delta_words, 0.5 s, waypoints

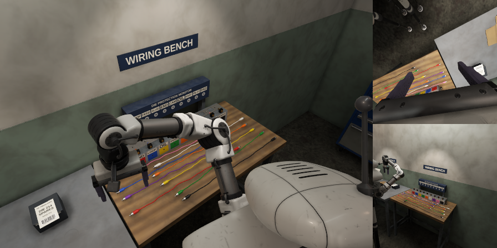R -179 569 380, 0 100 0, -92 0 -40, 110. Base. Camera 1872, 0 65 76, 100 1 0

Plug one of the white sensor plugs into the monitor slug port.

R right 0 B517484493
